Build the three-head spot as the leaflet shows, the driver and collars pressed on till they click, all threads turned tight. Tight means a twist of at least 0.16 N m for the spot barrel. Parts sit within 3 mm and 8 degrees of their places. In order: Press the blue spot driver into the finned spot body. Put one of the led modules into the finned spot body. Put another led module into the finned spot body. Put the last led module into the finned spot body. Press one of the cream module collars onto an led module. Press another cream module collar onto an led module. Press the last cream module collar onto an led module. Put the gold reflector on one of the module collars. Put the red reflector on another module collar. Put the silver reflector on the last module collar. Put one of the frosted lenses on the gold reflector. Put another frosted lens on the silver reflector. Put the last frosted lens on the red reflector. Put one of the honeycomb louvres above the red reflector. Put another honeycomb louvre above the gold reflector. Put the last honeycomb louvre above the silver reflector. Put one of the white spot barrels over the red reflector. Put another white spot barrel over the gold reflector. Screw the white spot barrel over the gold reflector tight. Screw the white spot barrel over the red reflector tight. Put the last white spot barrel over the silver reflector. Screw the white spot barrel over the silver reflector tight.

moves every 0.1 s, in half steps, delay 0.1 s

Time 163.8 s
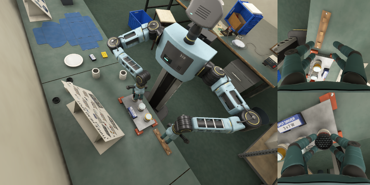C557 R539710376500600500480500598034t519475630i519525631m481525631r481475631e492657437 L585696302500600500431500428046t519531631i519469631m481468631r481531631e660629309

Rt500494501r500493500
Rm500504500
R500494503r500498500
R494472506
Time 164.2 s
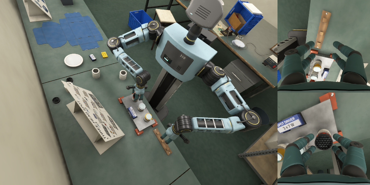C557 R539710376500600500480500598046t519468631i519531631m481531631r481469631e492657437 L585696302500600500431500428046t519531631i519469631m481468631r481531631e660629309

R484446512
R461434529
R438438546
R434452547
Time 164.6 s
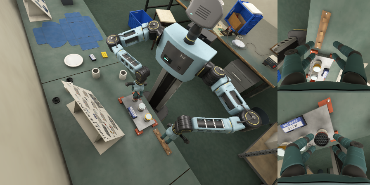C557 R535702378500600499481501598047t519468631i519532631m481531631r481469631e490654438 L585696302500600500431500427046t519531631i519469631m481468631r481531631e660629309

R446462539
R468476525
hold
hold
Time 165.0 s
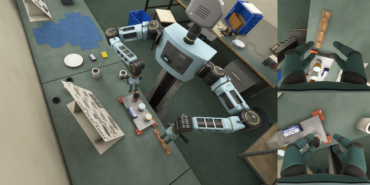C557 R527696384500600499480501598047t519468631i519532631m481531631r481469631e487649449 L585696303500600500431500428046t519531631i519469631m481468631r481531631e660629309

hold
hold
hold
B503499501
B511496504
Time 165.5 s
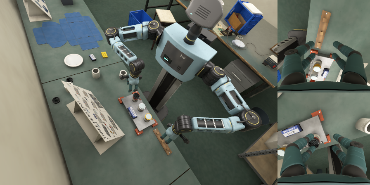C557 R526696384500600500480500598047t519468631i519532631m481531631r481469631e487649449 L585696302500600500431500428046t519531631i519469631m481468631r481531631e660629309

B522492509
B534489513
B544486517
B551484519
